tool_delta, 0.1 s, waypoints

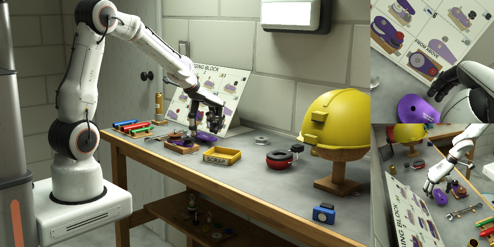R 73 484 1672, 0 100 -1, 79 1 61, 77, tips 21 17 177, 33 115 178, 9 115 178, -14 56 93, -31 56 84. Base. Camera 533, 0 26 96, 100 1 0

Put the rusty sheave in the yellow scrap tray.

R500500500500500501499t500500500i501499500m500499500r500500501l501500499 B500500500
